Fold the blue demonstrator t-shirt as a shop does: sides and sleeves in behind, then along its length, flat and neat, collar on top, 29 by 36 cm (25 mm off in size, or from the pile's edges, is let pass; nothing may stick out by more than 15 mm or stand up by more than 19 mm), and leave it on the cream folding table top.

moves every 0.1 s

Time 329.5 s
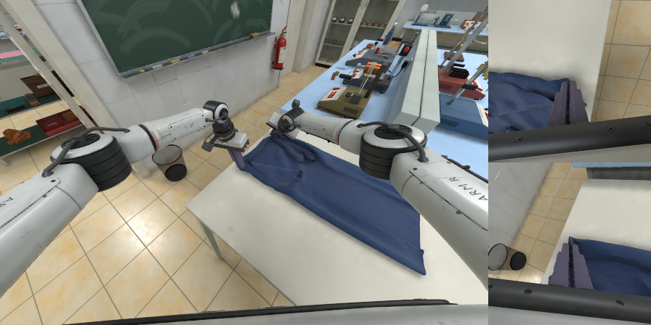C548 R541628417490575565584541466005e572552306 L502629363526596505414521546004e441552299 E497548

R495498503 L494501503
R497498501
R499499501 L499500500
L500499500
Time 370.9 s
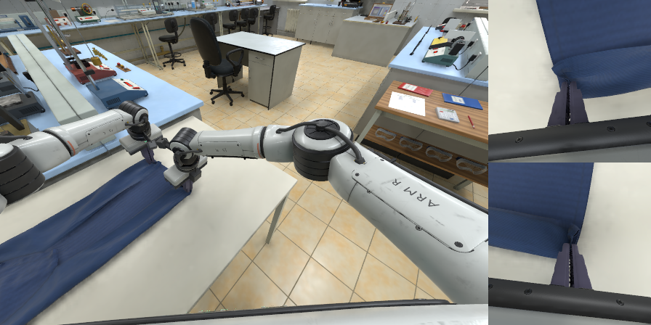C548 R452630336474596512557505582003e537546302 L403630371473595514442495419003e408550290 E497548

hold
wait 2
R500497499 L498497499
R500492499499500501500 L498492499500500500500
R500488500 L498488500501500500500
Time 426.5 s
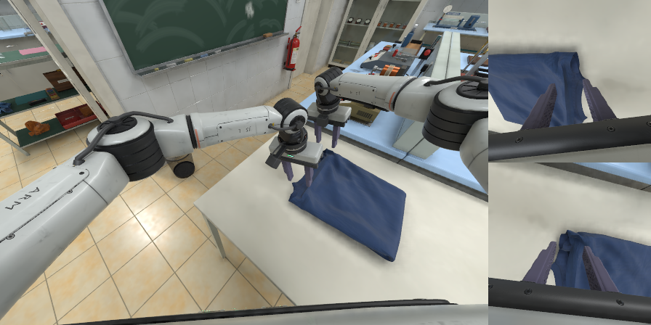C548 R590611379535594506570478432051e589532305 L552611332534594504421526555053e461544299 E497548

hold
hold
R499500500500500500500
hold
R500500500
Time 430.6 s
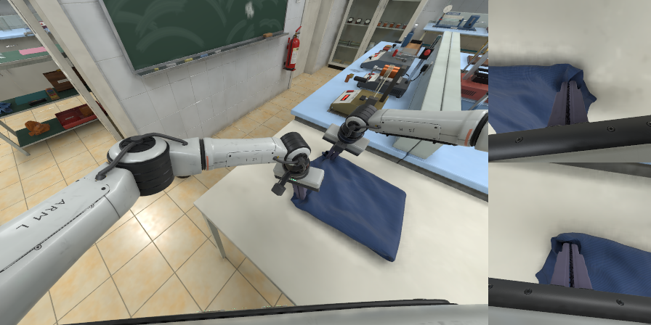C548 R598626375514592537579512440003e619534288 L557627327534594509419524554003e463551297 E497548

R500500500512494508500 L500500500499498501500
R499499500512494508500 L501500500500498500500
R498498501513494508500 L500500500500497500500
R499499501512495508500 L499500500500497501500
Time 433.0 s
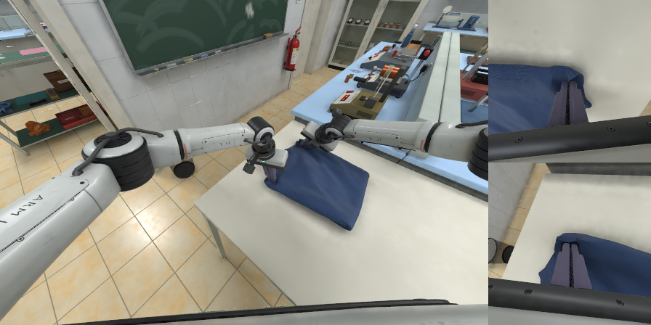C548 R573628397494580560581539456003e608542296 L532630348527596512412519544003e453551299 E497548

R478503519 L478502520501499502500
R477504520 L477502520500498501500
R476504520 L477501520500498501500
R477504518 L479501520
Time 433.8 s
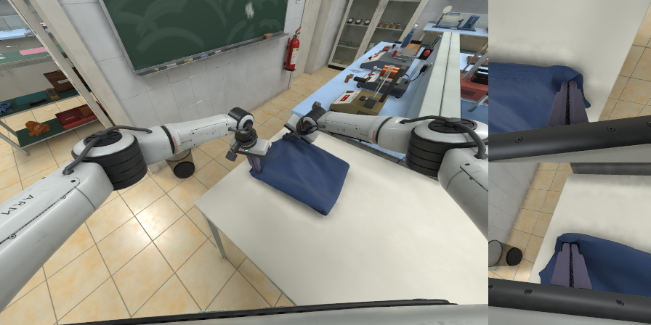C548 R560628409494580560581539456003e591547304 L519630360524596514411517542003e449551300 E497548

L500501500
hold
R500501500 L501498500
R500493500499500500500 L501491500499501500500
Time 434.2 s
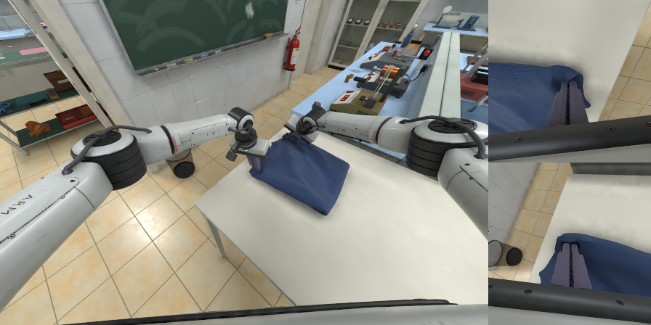C548 R560628409494580560581539456003e591547304 L519629360524596514411516542003e449551300 E497548

R501486500499500499500 L501483499499502499500
R501481500499501499500e502485501 L501479498499503499500
R502480499499501499500 L501479497499503499500
R503479498498501499500 L503478496499503498500
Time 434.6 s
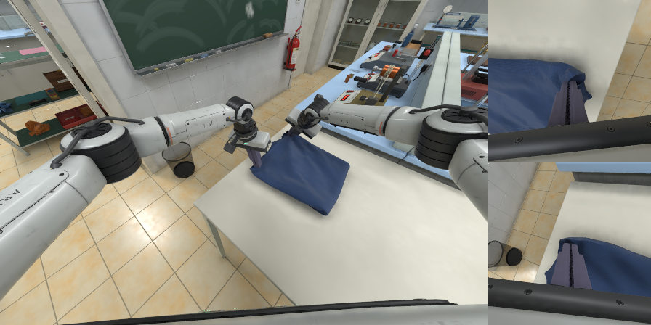C548 R560620408496581559581538455003e592541304 L519621359526596511413518545003e447547300 E497548

R505479497498501499500 L504478496499502498500
R505478496498501499500 L505478495499502499500
R506479495498501499500 L506477494499502499500
R507478495498501499500 L506477494499502498500
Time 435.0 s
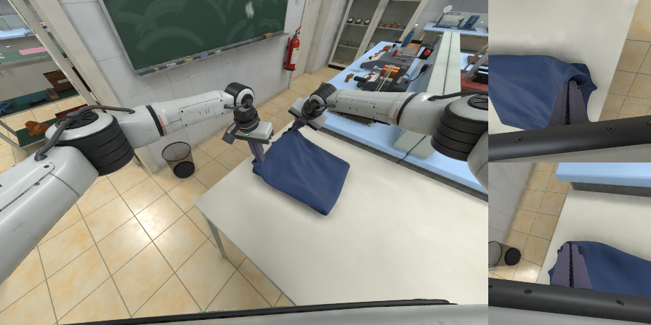C548 R562612407497582557581535453003e595535303 L521612357528595510414521547003e446542301 E497548

R506482496 L505481495499502498500
R502490498499500500500 L503490497
hold
hold
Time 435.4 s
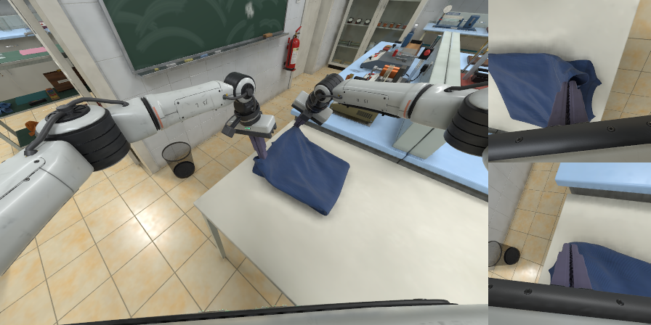C548 R564606405498583555581534452003e597533302 L523606355530595508416523549003e445540301 E497548

hold
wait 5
R501499500 L501499499
R504491497500501499500 L504491497500501499500
R508481494 L507482494500502498500
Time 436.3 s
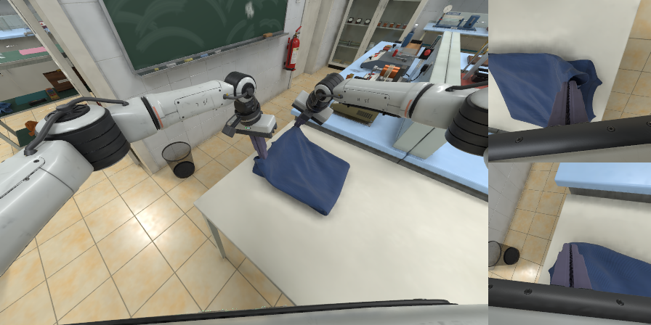C548 R565605405499583555581533451003e598532302 L523604355531595508416523549003e445539301 E497548

R510477492500500498500 L509477491501502498500
R510478491 L510478490501502497500
R510479491499501499500 L511478491500503497500
R511479491499501498500 L511479490500503497500
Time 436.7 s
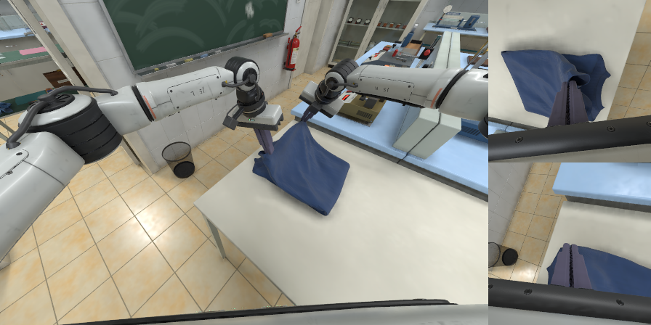C548 R569595401501583555581532451003e603526299 L528595351535593508419526552003e444536301 E497548

R511478490500501498500 L512479489500502497500
R512479490 L512478489500502497500
R512479490500501499500 L513479489500503497500
R513480489499501498500e510487490 L513480489501503497500
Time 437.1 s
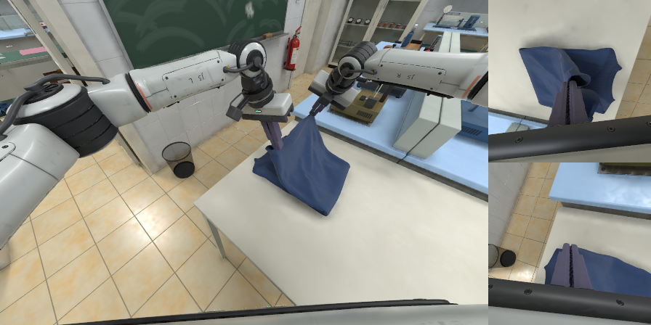C548 R574585397504583555581530450003e609521295 L533585346539592507422529555003e444532301 E497548

R515480487500501498500e512486488 L515480487501503497500
R517480485500500498500 L518480484501503496500
R520480483500501497500 L521480481501504496500
R521480483501501497500 L522480481501504496500
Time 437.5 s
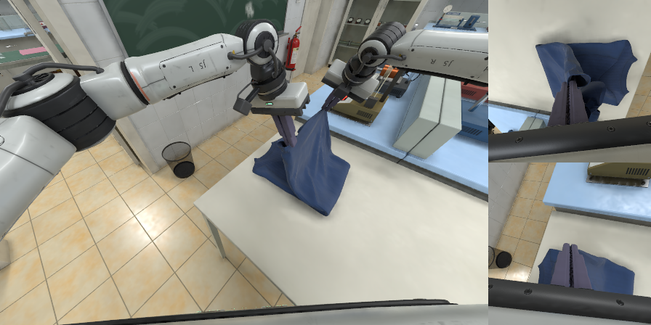C548 R582576390507583556581527449003e615516288 L541576339544589506427532560003e445529301 E497548

R521481482501501497500 L522481481501504496500
R521482481500501497500 L523481480501504496500
R520483482500501498500 L522483481502504496500
R520485483500501498500 L521485482502504496500
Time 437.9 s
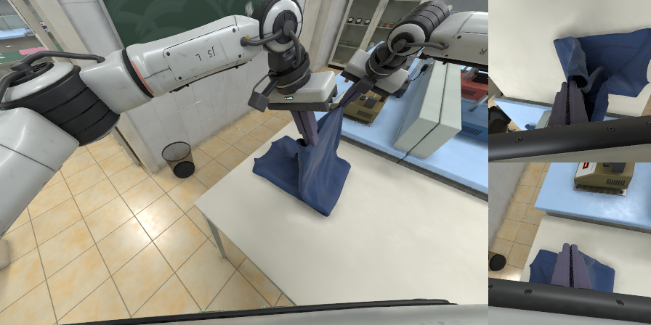C548 R591568382511582557582525448003e623514280 L551568331550587506432535565003e449526300 E497548

R520489483500501498500 L521489482501503496500
R519493484500500498500 L520492483501503497500
R519494484500500498500 L519495483501503497500
R518495484500501498500 L519495484501503497500
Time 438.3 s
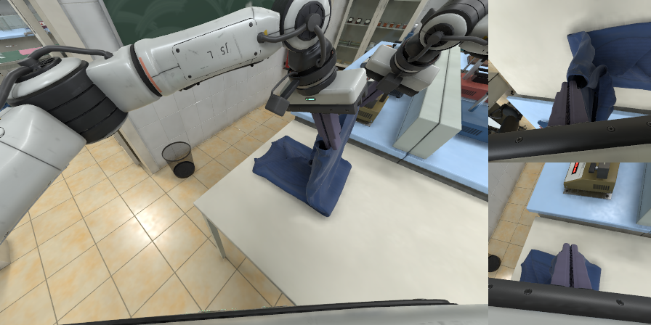C548 R599564376514581557582523448003e629515273 L559564324554584505436536568003e453525300 E497548

R518495484501501498500 L519495484502503497500
R519495485 L519495483502503498500
R519496485500501499500 L519495484501502498500
R518497485500501498500 L519496484501502497500
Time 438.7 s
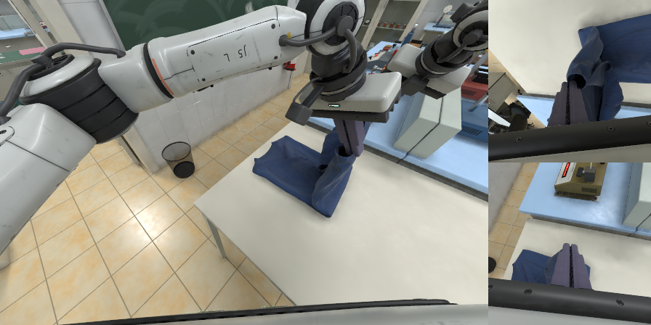C548 R608562368516580558582521447003e634518265 L568562316557582505441537572003e458524299 E497548

R518497485 L518497485502503497500
R517497485500500499500 L517497485502503498500
R510498491500500499500 L510498491
hold
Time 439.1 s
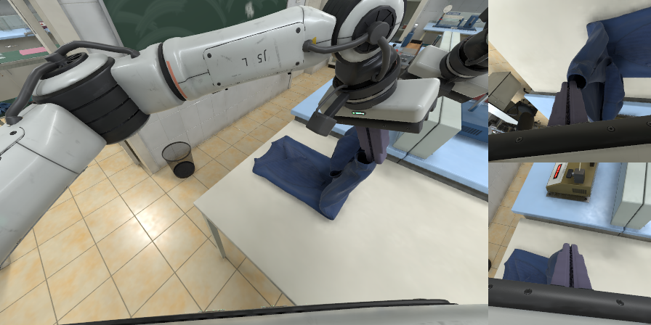C548 R614561363518579558582520447003e637521259 L575561311559580505445537575003e462524299 E497548

L499500501
R500500500
hold
hold
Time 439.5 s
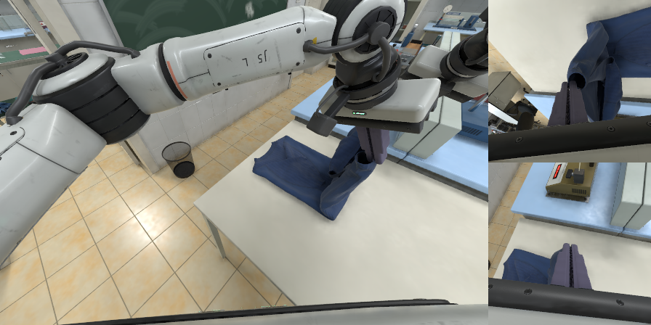C548 R615561363518580558582520447003e637521259 L575561311560580505445537575003e462524299 E497548

hold
hold
hold
hold
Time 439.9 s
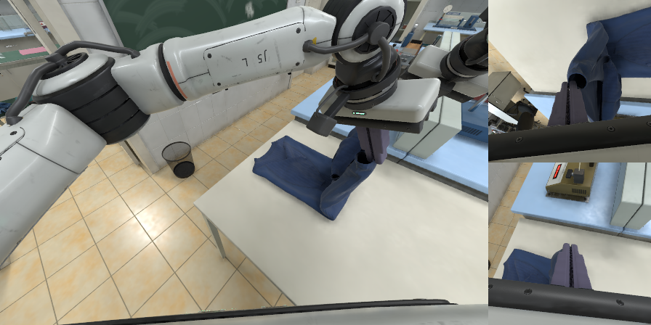C548 R615561363518580558582520447003e637521259 L575561311560580505445537575003e462524299 E497548

hold
hold
hold
hold
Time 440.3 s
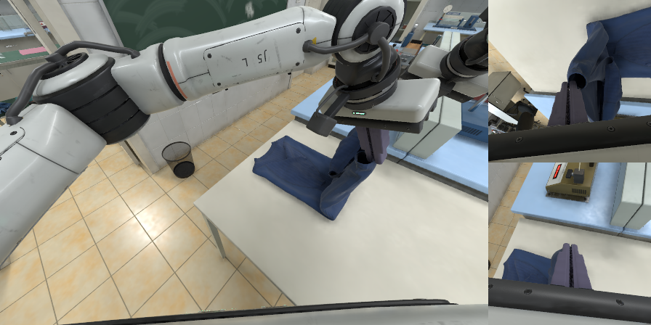C548 R615561363518580558582520447003e637521259 L575561311560580505445537575003e462524299 E497548

hold
hold
hold
hold
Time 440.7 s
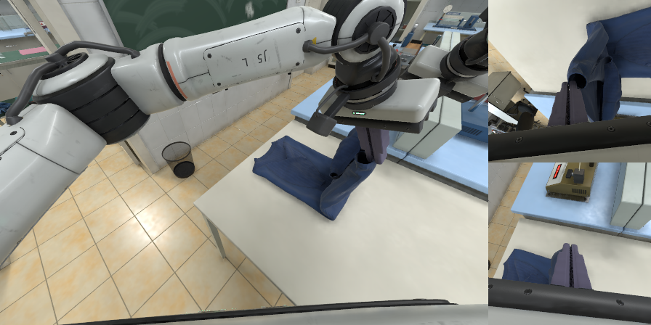C548 R615561363518580558582520447003e637521259 L575561311560580505445537575003e462524299 E497548

hold
hold
hold
R499500501
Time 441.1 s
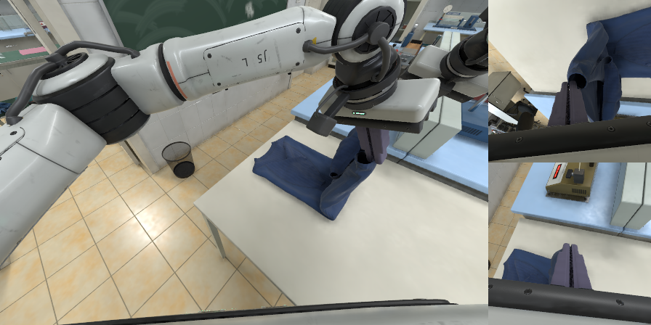C548 R615561363518580558582520447003e637521259 L575561311560580505445537575003e462524299 E497548

B500500498
R499500501 L499500501 B500500497
R499500501 L499500501 B500500496
R497500502500499500500e499495500 L498500502 B500500495
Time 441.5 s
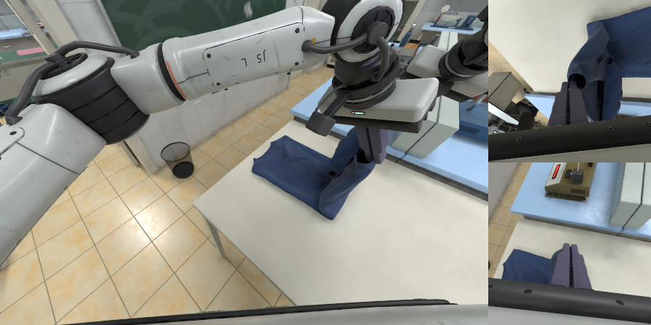C548 R614561363518580558582520447003e637520259 L575561311560580505445537575003e462524299 E497548

R495500503 L497500502500499500500 B500500493
R494499504 L496500502 B500500492
R494500505500499500500 L496500503500499500500 B500500491
R492500506500498500500 L495500503500498500500 B500500490
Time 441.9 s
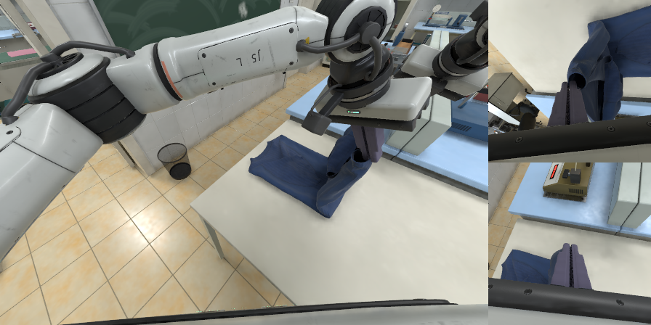C548 R612561365518580558583519448003e636518261 L573561312560580505443537574003e460524299 E497548

R490500507500498500500 L494500504500498500500 B500500489
R489500507500498500500 L493499505500498500500 B500500488
R489500508500498500500 L492500505500498500500 B500500487
R488500508501497500500 L491500505500498500500 B500500486
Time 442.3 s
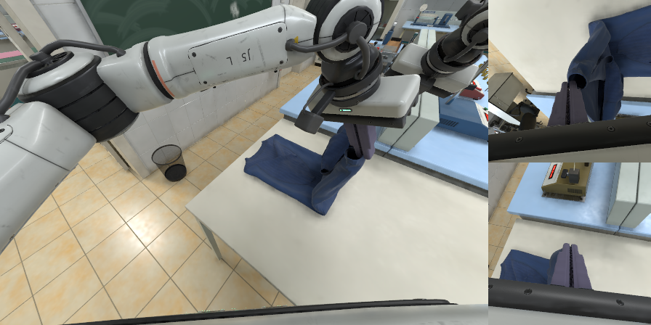C548 R607561368516580558585519450003e634517264 L570561314559580507441537572003e457523299 E497548

R486500509501497500500 L491500505500497500500 B500500485
R484500509500497500500 L490500506500497500500 B500500484
R483500510500497500500 L490500506500497500500 B500500483
R483499511500497500500 L489500507500497500500 B500500482
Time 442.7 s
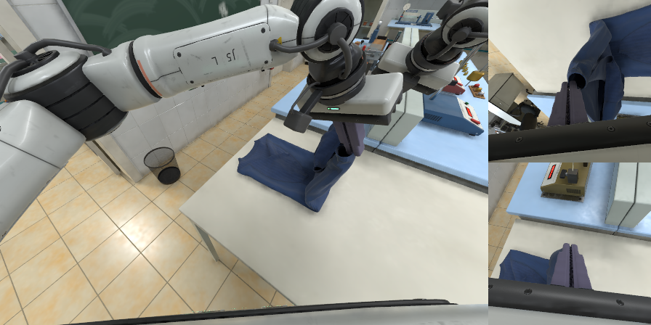C548 R600561372513579559587520454003e631515269 L566561317559580510438537569003e453523300 E497548

R482499511500497500500 L488500507500497500500 B500500481
R480500511500496500500 L487500507500497500500 B500500480
R479500511500496500500 L486500507500496500500 B500500479
R478500511500496500500 L485500507500496500500 B500500479
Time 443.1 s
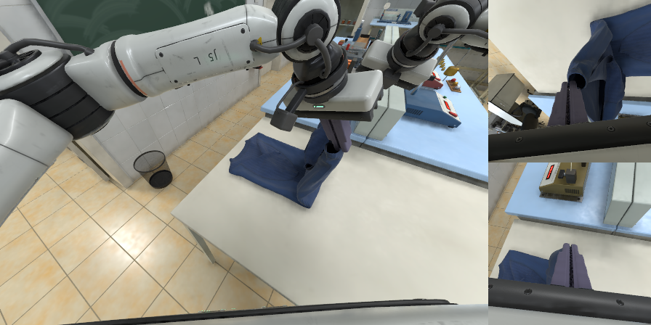C548 R592561377510580560589519459003e627513274 L560561320558580513434537566003e448523300 E497548

R477500512500496500500 L485500507500496500500 B500500479
R475500512501496500500e487493513 L484500507499496500500 B500500478
R475500512501496500500 L484500508500496500500 B500500477
R475499512500495500500 L484500507500496500500 B500500477
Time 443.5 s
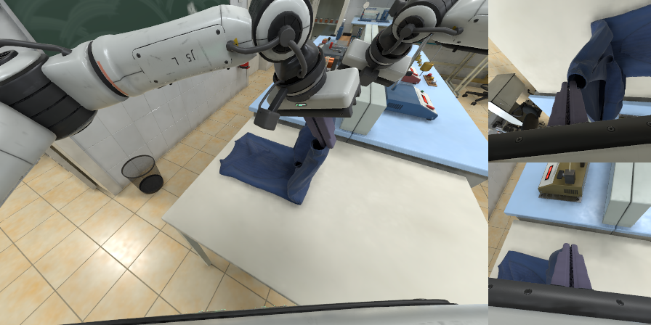C548 R581561382507579561592519465003e621511281 L553561323558580517431537562003e442523300 E497548

R474500511500495500500 L483500507500495500500 B500500477
R472500511500495501500 L482500507500495500500 B500500476
R471499511500495501500 L482499506500495500500 B500500476
R472500510500495500500 L482499506500495500500 B500500476
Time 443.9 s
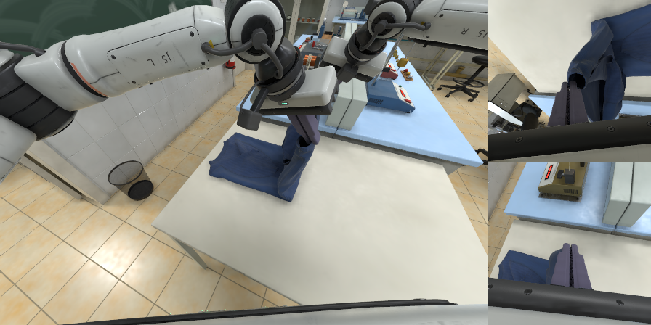C548 R569561387501580560594520472003e614510287 L545561326556580521426537556003e435523299 E497548

R471500510500495500500 L481500506500496500500 B500500475
R470500509501495500500 L481500506500496500500 B500500475
R470500509501495500500e481495511 L481500506500495500500 B500500475
R470499509500495500500e480496511 L480500505500495500500 B500500476
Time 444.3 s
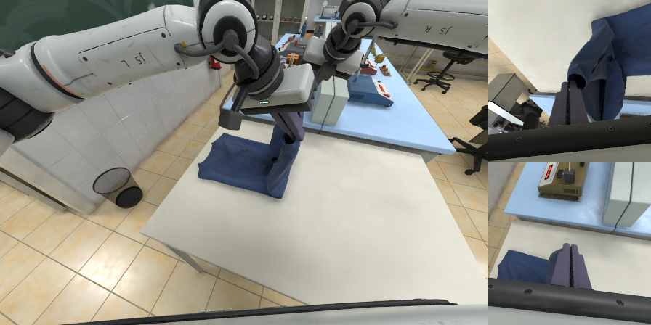C548 R556561391497579561596520479003e606509292 L537561328555580525422537551003e428523298 E497548

R469499508500495500500 L480500505499495500500 B500500476
R469501507500495500500 L480500504499495501500 B500500476
R470501507500495500500 L481500504500495501500 B500500475
R470500506500495500500 L481500504501495500500 B500500476
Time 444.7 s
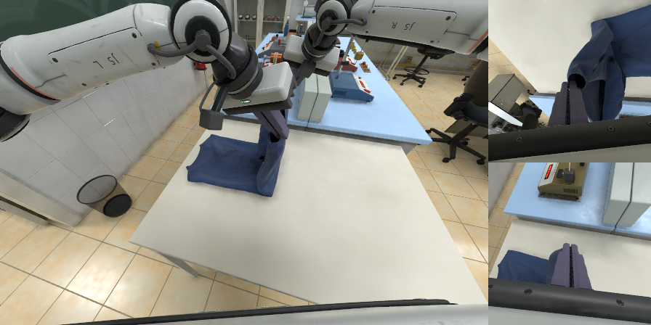C548 R542561394492580560597519486003e597510297 L528561330552580529418537544003e421523296 E497548

R469499505501496500500 L480500503500495500500 B500500477
R469499505501496500500 L480500502499495500500 B500500477
R470500505500495500500 L481500502500496500500 B500500477
R471500504500495500500 L481500503500496500500 B500500478
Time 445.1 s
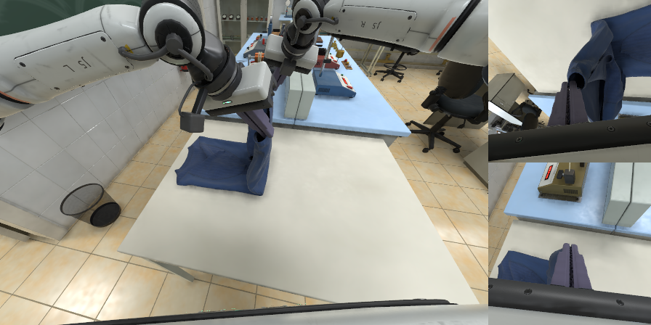C548 R529561396488580559598519493003e588510301 L519561331550580533416537538003e414524293 E497548

R471500502500495500500 L481500502500495500500 B500500478
R471500502500495501500 L482500501500495500500 B500500479
R473500502500496501500 L483500501500496500500 B500500480
R473500502501496500500 L483500501500496500500 B500500481
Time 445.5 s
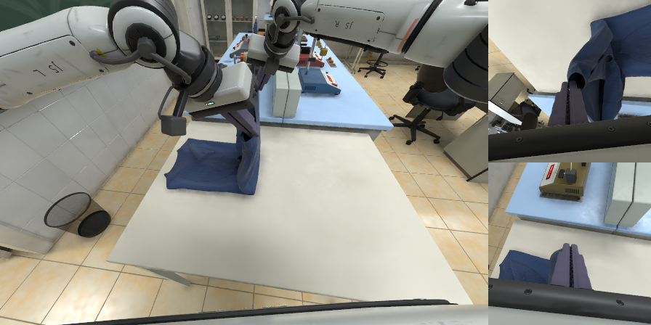C548 R516561397484580558598520500003e579512304 L511561332548580537413538532003e408524290 E497548

R473500501501496500500 L483500500500496500500 B500500481
R475500500500496500500 L484500500500496500500 B500500482
R477499500500496500500 L485500500500496500500 B500500483
R477499500500496500500 L485500499500497500500 B500500484
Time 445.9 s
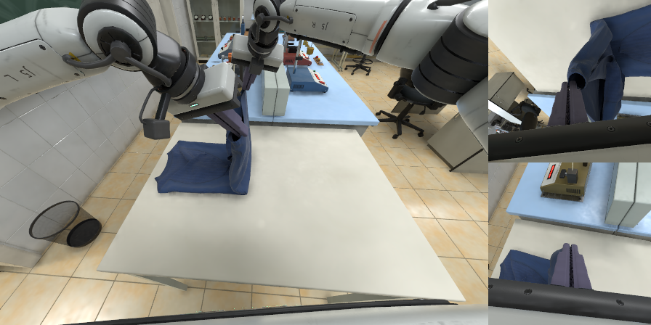C548 R506561397481580557598520505003e571513305 L505561332546580539412538527003e403524288 E497548

R478500500500497500500 L485500499500497501500 B500500484
R479500499500497500500 L486500499499497501500 B500500485
R480500499500497500500 L488500500499497500500 B500500487
R481500499501497500500 L488500500500497500500 B500500488
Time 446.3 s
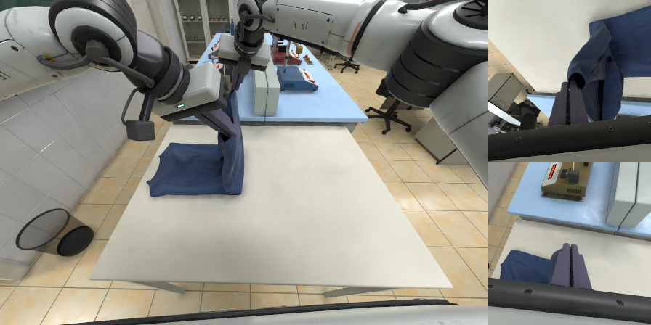C548 R496561397478580556597520511003e562514305 L498561332543580541410537522003e399525284 E497548

R482500499501497500500 L489500499500497500500 B500500489
R485500499500497500500 L490500498500497500500 B500500490
R486500499 L491500499500498500500 B500500491
R487500499500498500500 L492500499500498500500 B500500492
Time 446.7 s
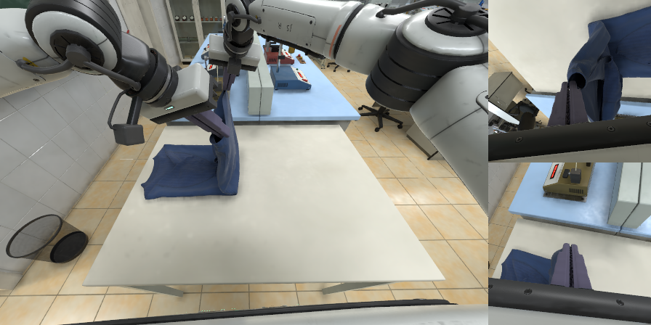C548 R489561397476580555597520515003e556515305 L494561331542580543409537519003e396525281 E497548

R488500499 L492500499 B500500493
R490499499500499500500 L494500499500499500500 B500500495
R491500498500498500500 L495500499500499500500 B500500496
R493500499 L495500500500499500500 B500500497
